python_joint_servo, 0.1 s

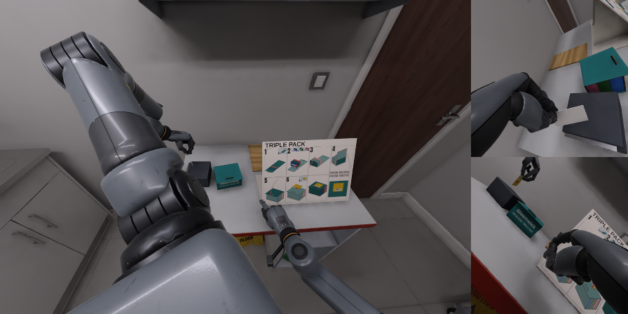R joints 54 17 -99 84 -50 -20 104, 385 257 50, 27 45 -85, 20 83 51, 0, tips 36 77 95, 29 110 120, 6 40 65, -13 37 59. L joints 24 126 -95 82 -145 -44 -106, 225 694 162, 10 -3 -99, -99 -9 -10, 0, tips 17 -41 123, 24 -51 125, 6 -56 123, -14 -43 56. Torso joints 751. Base. Head 57 43. Camera 96 70 672, 40 61 -68, 84 -55 0
right.servo_j([0.936, 0.301, -1.724, 1.458, -0.865, -0.355, 1.823])
right.gripper.move(0.000)
right.move_thumb(0.036, 0.077, 0.095)
right.move_index(0.029, 0.110, 0.120)
right.move_middle(0.006, 0.040, 0.065)
right.move_ring(-0.013, 0.037, 0.059)
left.servo_j([0.427, 2.198, -1.661, 1.436, -2.537, -0.776, -1.850])
left.gripper.move(0.000)
left.move_thumb(0.017, -0.041, 0.123)
left.move_index(0.024, -0.051, 0.125)
left.move_middle(0.006, -0.056, 0.123)
left.move_ring(-0.014, -0.043, 0.056)
torso.move(0.751)
base.move(0.000, 0.000, 0.000)
head.move(0.990, 0.745)

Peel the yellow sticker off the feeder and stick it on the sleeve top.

right.servo_j([0.935, 0.301, -1.723, 1.456, -0.867, -0.353, 1.823])
right.move_thumb(0.036, 0.078, 0.095)
right.move_index(0.030, 0.110, 0.120)
right.move_ring(-0.013, 0.037, 0.060)
left.servo_j([0.406, 2.236, -1.631, 1.503, -2.482, -0.639, -1.762])
left.move_thumb(0.019, -0.053, 0.118)
left.move_index(0.023, -0.041, 0.122)
left.move_middle(0.006, -0.051, 0.121)
left.move_ring(-0.013, -0.043, 0.056)
